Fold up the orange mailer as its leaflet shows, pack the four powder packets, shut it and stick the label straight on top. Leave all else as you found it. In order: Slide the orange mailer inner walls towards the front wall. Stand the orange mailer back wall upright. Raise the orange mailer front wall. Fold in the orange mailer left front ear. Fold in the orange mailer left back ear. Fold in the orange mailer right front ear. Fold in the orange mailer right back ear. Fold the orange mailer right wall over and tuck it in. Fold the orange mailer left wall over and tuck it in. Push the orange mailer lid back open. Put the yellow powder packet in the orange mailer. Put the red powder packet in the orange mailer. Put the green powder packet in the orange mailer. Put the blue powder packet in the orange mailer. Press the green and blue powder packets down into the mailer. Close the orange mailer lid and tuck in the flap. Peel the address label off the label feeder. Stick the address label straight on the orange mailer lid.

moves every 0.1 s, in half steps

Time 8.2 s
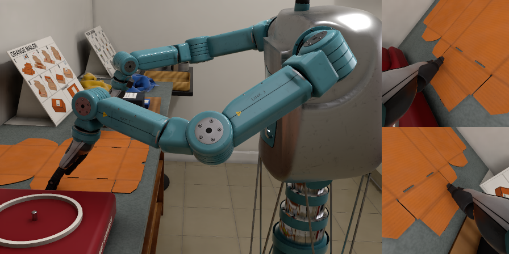C520 R444623585539592504408539492031t555604574i527643597m505656599e509560623 L444623476539592496592461492031t556396574i527357597m505345599e513577449

R564504501m500495506 L564504501m500506506
R566504503500500494500m500495506 L568504503m500506507
R566504503m500494506 L566504501
R568504503m500494506 L566504501m500505506e536518467
R568504501m500494507 L568506501e536514467
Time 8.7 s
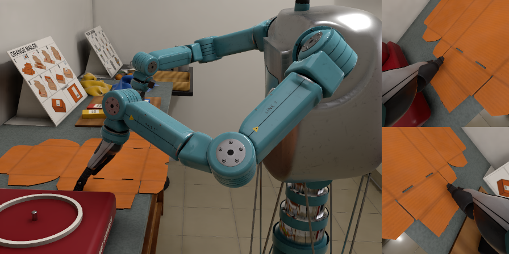C520 R461623586539592503408539492030t555604574i527643597m504654601e517561635 L461622476538592497592461492030t556396574i527357597m504346602e524585439

R568504501 L568506501
R566504503 L566506501
R558506503 L558506501
R550506502m500495505e518494521 L552506500m501506506
R544506501 L544506501
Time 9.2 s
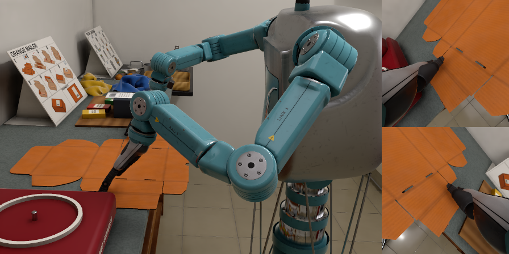C520 R476622586539592503408539492030t555604574i527643597m504654602e524561644 L476623476538592497592462492030t556396574i527357597m504346602e533588432

R534504501 L534504501
R520506500 L520504500
L508506499
Rm501495505 Lm500505505
hold
R502498500500498496500m501495506 L502502500
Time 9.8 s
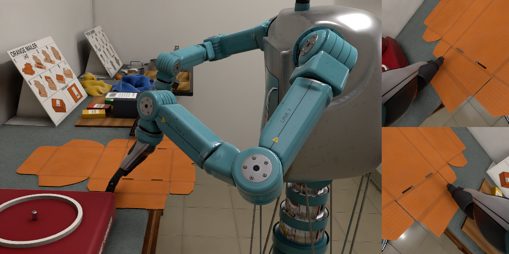C520 R479622586539592503408539492030t555604574i527643597m504653601e526560645 L479622476539592497592461492029t556396574i527357597m505347602e536589431

R498476498500498498500 L498490498502500496500
R498460500498492504500 L496476498504502498500m500505506
R507468515493476513500m500501499 L492466501506502500500m500502503
R521490533489460519500m500504496 L489462509508502497500m500497497
R525508542488452521500m499504495 L486468525515504491500m500496495
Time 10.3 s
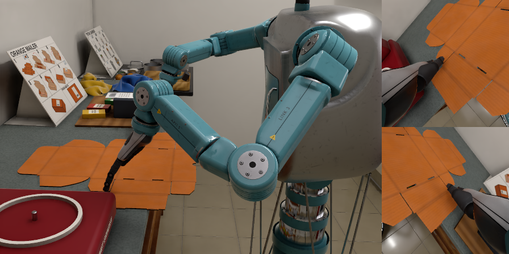C520 R480617589530595505408531475028t555604574i527643597m505651605e532557651 L477616477539592500591461489027t556396574i527357597m505351607e533587431

R521514542487450519500 L485476537521506486500m500496495e469486514
R517518541487450519500 L485482541525506482500e469482512
R513518539485450519500m500501499 L485484541527506482500
R509518537486450521500 L485486543527506482500
R505520536486452521500 L485486543525506482500
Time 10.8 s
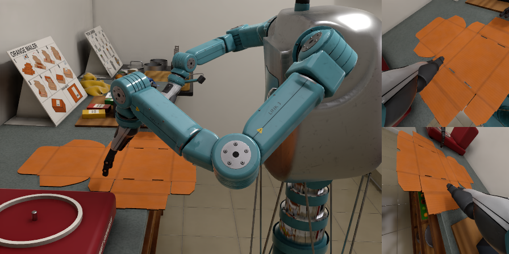C520 R484622601508600502429507430030t555604574i527643597m504654602e548553661 L474610490555582518583451473029t556396574i527357597m505347602e525584437

R508524531484452521500 L483488541525506482500
R518528525480456522500 L483490541525506482500
R537534515473464520500 L485492539525506484500
R555540508469472518500 L485492537523506484500
R564542503467476517500e544522505 L485494535521506484500
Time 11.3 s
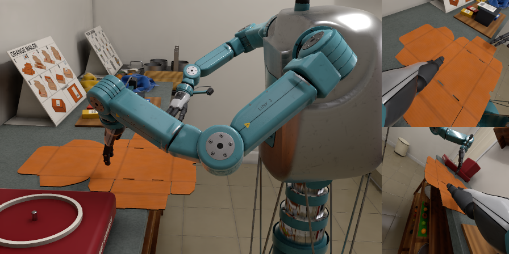C520 R492630604492597479456478413030t555604574i527643597m504654602e558553664 L470607500568566531572446456029t556396574i527357597m505347602e518583446

R566544501465478517500 L485494535521506486500
R566552495461478517500 L483496535523504484500
R563562487457480519500e528578478 L481498538525506482500
R546576478457484519500e529614458 L481500540525506482500
R526592476461492515500e521638430 L485504539523506484500e471472538
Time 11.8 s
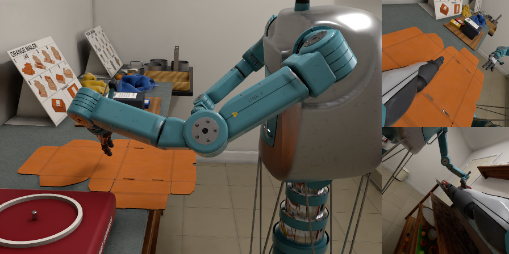C520 R507646600484581444478441422030t555604574i527643597m504654602e567570659 L466606511579547539560447441029t556396574i527357597m505347602e511578458

R503586458471500510500e510632417 L488514531517504489500e476472528
R487562431480504506500e506604417 L491526517510502493500e483476519
R477536412490506503500e509576429 L496534506e491488513
R470514402498508500500e513556441 L498534502502500500500
R468502400500510500500e512544449 L498530500
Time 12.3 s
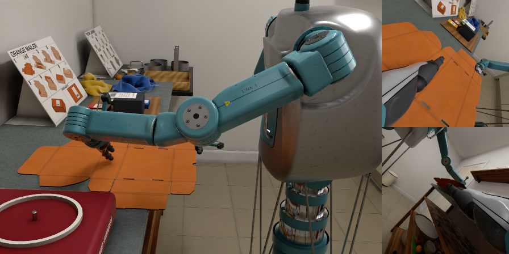C520 R502657580478572434477431432030t555604574i527643597m504654602e569596640 L464612515582540540557448436029t556396574i527357597m505347602e507573463

R466498400500512500500 L500524500
R466498402500512500500 L500522500
R466498400500510500500 L502524500m498500500
R476484422500508500500 L502522502m496500500
R487458463 L504518502m491499500
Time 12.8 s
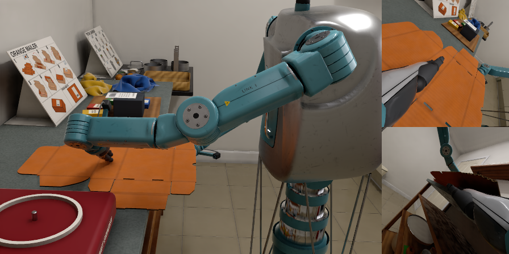C520 R494655556472572437470431434030t555604574i527643597m504654602e568603628 L464616514581542542559451435028t556396574i527357597m514349604e507574464

R497440492e501476538 Lm488499500
R496434502 Lm487498499
R488434501 Lm486497497
R480436502 Lm485496496
R474438500 Lm483496496
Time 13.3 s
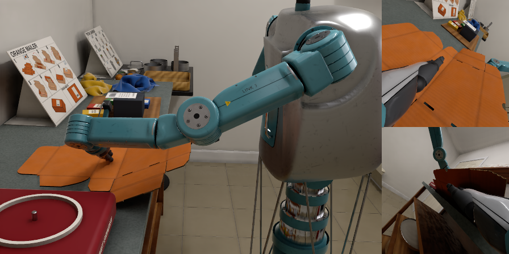C520 R491638557472573437470431434028t555604574i527643597m504650606e567597638 L464616515580542542559452435028t556396574i527357597m513349605e508574464

R466440501 Lm482497496
R460444501 Lm481497496
R454450502m500504495e457478513 Lm485495494
R448456500 Lm484495493
R444460500m499505494 Lm483495493
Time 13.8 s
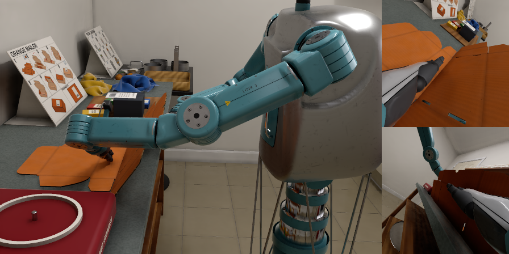C520 R480624556472572437471431434028t555604574i527643597m506651605e557591642 L464616515581542542559453434029t556396574i527357597m511347603e507574465

R440466501m498506493 Lm482497494
R438472501 L504512498m481497494
R448482500m497505494 Lm480497494
Lm480497493
R492500501m496502497 Lm479497492
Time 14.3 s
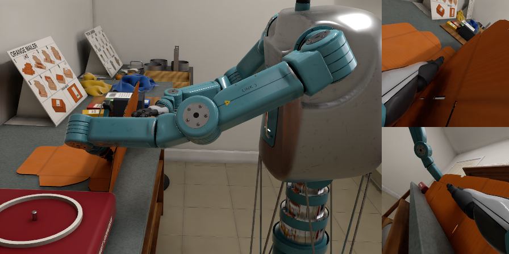C520 R469619556472572437471431434031t555604574i527643597m506655599e547590639 L464616515581542541559453434029t556396574i527357597m509347603e507573465

Lm478498492
Rm497501499 Lm478498492
R512508501m497501498 Lm477501495
R538518501m497501499 Lm477498491
R558528501m497499501 Lm476495489
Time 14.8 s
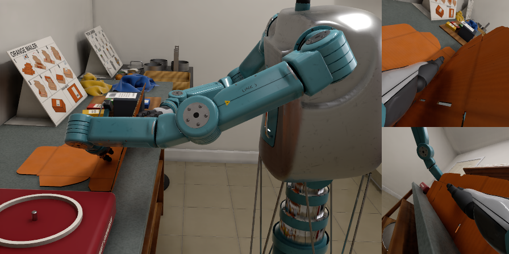C520 R475622557472572437471431434031t555604574i527643597m504657597e550591640 L464615515581542541558454433029t556396574i527357597m507347599e507573465

R562536499m497500500e547508514 Lm476499495
R556544500m498499502
R552550498m499499502 Lm476500497
R544546499m499497504 L505500490489498491500m476500497
R530542500m500496504 L511470481490500497500m476500497
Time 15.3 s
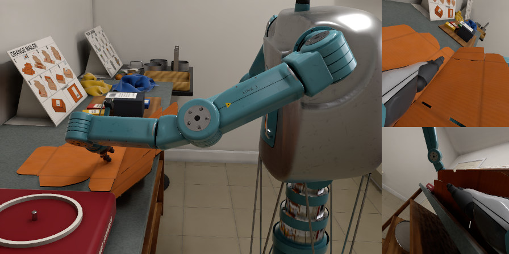C520 R489633557472572437471431434030t555604574i527643597m502654601e563594641 L465614515581543540558454433031t556396574i527357597m498345597e508575464

R518538499 L528458472490506505500
R514534499m502500500 L552464472493510515500m486503499
R516534501 L572480474496514520500m509500504
R518536499 L582500476496518524500m516500505
R514538499 L571514482498516520500m517500505
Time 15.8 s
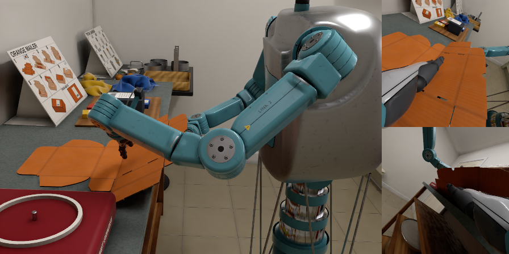C520 R493642556472572436471431434030t555604574i527643597m504654602e568598636 L480609507575560529558461428030t556396574i527357597m493346600e520585447

R510540499 L543520491m510501503
R506542502e499510482 L522524496500502502500m509500501
R502544500 L514526499
R500544500 L514528499
R498544500 L512528501
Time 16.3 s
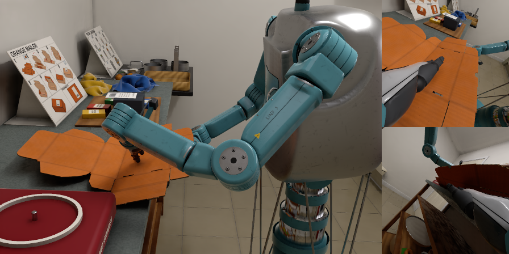C520 R494654556472572436471430434030t555604574i527643597m504654602e568602630 L486616506574561527558463427030t556396574i527357597m504346601e526590444

R517532511504494500500 L503510490502502504500
R554512528506484500500 L492480471503508512500
R583496542508476497500 L482462453504512520500
R592490547508474497500e529458562 L476462444504514524500
R580474544514474495500 L469474440504514528500
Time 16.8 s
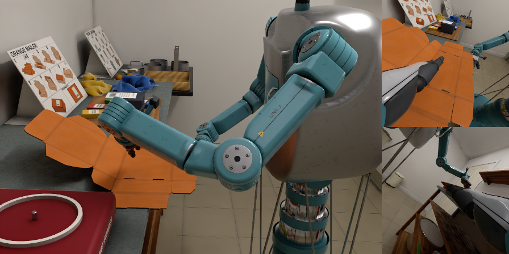C520 R511655565484576437482435426030t555604574i527643597m504654602e573598638 L482610496566571523556474421030t556396574i527357597m504346601e527587439

R557450538524476494500 L465490437504514530500
R530422530534480493500 L463500437504514532500
R506402520541486491500 L461504437504512532500
R478408502539498491500 L459506437504512532500
R448434478531512492500 L457506437504512532500
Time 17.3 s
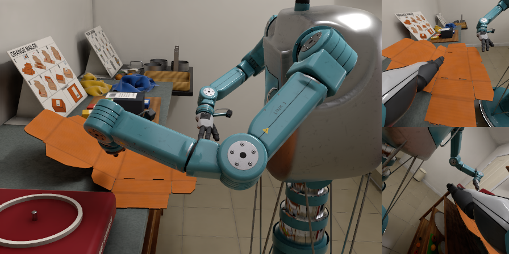C520 R514635571495593464487464408030t555604574i527643597m504654602e566574657 L471611479545587520551493414030t556396574i527357597m504346601e527583433

R431458459523522492500 L457506437502514532500
R422470450520528494500 L457504439502514532500
R422478446518530495500 L455504441503512534500
R425482444516532497500 L455504439502512532500
R441492438510538499500 L451506444502510532500
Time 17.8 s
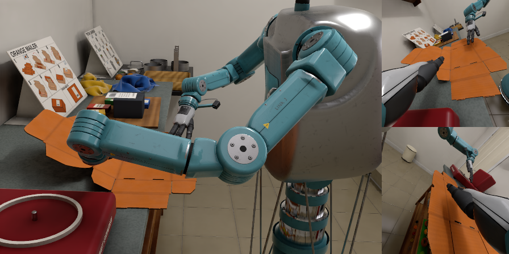C520 R496629559493598481465480409030t555604574i527643597m504654602e549581648 L459613465523595519541508409030t556396574i527357597m504346601e525578430

R465508435500546502500 L448512452502508530500
R483520431494550504500 L447520468500502526500
R490526429492550507500 L449528488496496520500
R491532433492546507500 L452536502495492516500
R494542446492538507500 L452538508495490514500
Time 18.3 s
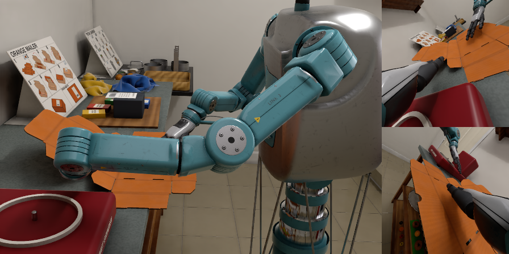C520 R489634540482597483429475434030t555604574i527643597m504654602e553601627 L444620458501598519539517410030t556396574i527357597m504346601e520575434

R497550466496526504500 L453538510495488512500
R501554486 L453536510493488513500
R502544496 L464528507495490510500
L482516503
R504520502m500496505
